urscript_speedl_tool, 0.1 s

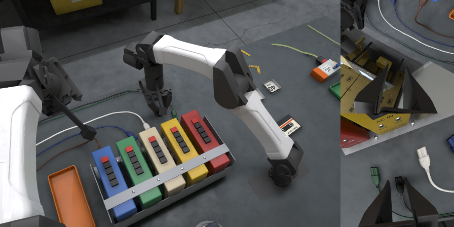R 2 744 491, 6 100 -8, -93 3 -35, 33. L -216 539 374, -5 81 58, -81 31 -50, 36. Camera 767, 4 84 55, 100 -5 0

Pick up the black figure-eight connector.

speedl(in_tool([-0.003, 0.009, 0.013, -0.05, 0.02, -0.03]), a=5) # right
rq_move(143) # right
speedl(in_tool([0.000, 0.000, 0.000, 0.00, 0.00, 0.00]), a=5) # left
rq_move(132) # left
